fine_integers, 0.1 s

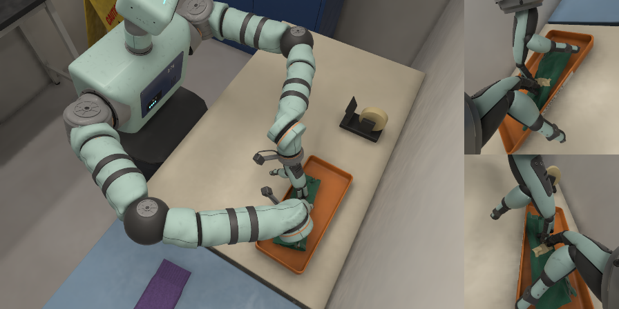R 596 -99 44, -38 0 -92, 51 83 -21, 81, tips 10 -25 96, 18 95 102, 3 98 103. L 559 -36 53, -28 3 -96, -93 22 28, 81, tips 13 10 103, 19 -95 101, 5 -87 105. Base. Camera 654 -457 883, -28 44 -85, 85 52 -1
59648,-9947,4399,-7990,-26437,1637,8060,1008,-2457,9639,1789,9511,10169,317,9823,10331,55897,-3647,5331,18242,-22844,-2987,8060,1304,1045,10298,1864,-9526,10135,488,-8739,10518,0,0,0

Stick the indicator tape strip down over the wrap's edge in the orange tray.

59556,-10022,4189,-7962,-26398,1764,8060,1003,-2473,9648,1808,9489,10212,323,9691,10394,56680,-2257,5456,17947,-22921,-2773,8033,1312,1033,10303,1749,-9168,10337,393,-8890,10519,-1,-3,-1
